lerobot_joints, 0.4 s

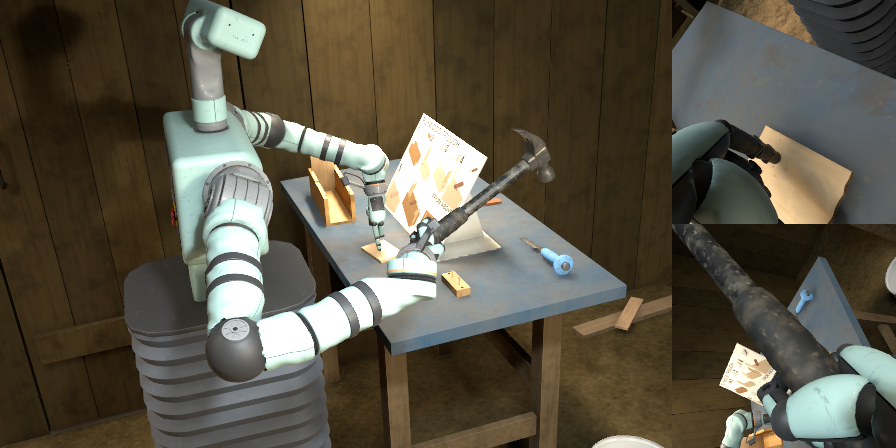R joints -24 69 22 124 -48 58 -135, 321 -277 380, -3 95 32, 72 24 -65, 0, tips 33 56 80, 18 29 62, -2 29 60. L joints 37 64 -53 81 115 -77 -58, 424 371 42, 2 31 -95, 7 95 31, 61, tips 13 11 103, 13 -89 104, 5 -37 62. Torso joints 329. Base. Camera -81 -1467 973, 19 89 -42, 97 -25 -8
{"right_j1.pos": -23.9, "right_j2.pos": 69.1, "right_j3.pos": 22.1, "right_j4.pos": 123.9, "right_j5.pos": -47.6, "right_j6.pos": 57.8, "right_j7.pos": -135.5, "right_grip.pos": 0, "right_thumb_x.pos": 32.8, "right_thumb_y.pos": 55.7, "right_thumb_z.pos": 79.6, "right_index_x.pos": 17.9, "right_index_y.pos": 29.2, "right_index_z.pos": 62.4, "right_middle_x.pos": -1.8, "right_middle_y.pos": 28.6, "right_middle_z.pos": 59.8, "left_j1.pos": 37.4, "left_j2.pos": 64.0, "left_j3.pos": -53.0, "left_j4.pos": 81.0, "left_j5.pos": 114.9, "left_j6.pos": -77.1, "left_j7.pos": -58.1, "left_grip.pos": 75, "left_thumb_x.pos": 12.5, "left_thumb_y.pos": 10.8, "left_thumb_z.pos": 103.1, "left_index_x.pos": 13.3, "left_index_y.pos": -88.7, "left_index_z.pos": 104.0, "left_middle_x.pos": 5.4, "left_middle_y.pos": -36.6, "left_middle_z.pos": 62.1, "t1.pos": 329.0, "forward.pos": 0.0, "left.pos": 0.0, "turn_left.pos": 0.0}

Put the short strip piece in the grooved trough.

{"right_j1.pos": -23.6, "right_j2.pos": 68.4, "right_j3.pos": 22.2, "right_j4.pos": 124.1, "right_j5.pos": -47.9, "right_j6.pos": 57.7, "right_j7.pos": -136.9, "right_grip.pos": 0, "right_thumb_x.pos": 29.8, "right_thumb_y.pos": 62.5, "right_thumb_z.pos": 75.2, "right_index_x.pos": 17.4, "right_index_y.pos": 27.5, "right_index_z.pos": 53.1, "right_middle_x.pos": -2.7, "right_middle_y.pos": 30.3, "right_middle_z.pos": 51.2, "left_j1.pos": 35.2, "left_j2.pos": 65.9, "left_j3.pos": -52.3, "left_j4.pos": 82.9, "left_j5.pos": 112.1, "left_j6.pos": -69.2, "left_j7.pos": -45.0, "left_grip.pos": 75, "left_thumb_x.pos": 12.6, "left_thumb_y.pos": 10.8, "left_thumb_z.pos": 103.1, "left_index_x.pos": 13.5, "left_index_y.pos": -89.5, "left_index_z.pos": 103.6, "left_middle_x.pos": 5.4, "left_middle_y.pos": -36.6, "left_middle_z.pos": 62.2, "t1.pos": 329.2, "forward.pos": 0.0, "left.pos": 0.0, "turn_left.pos": 0.0}
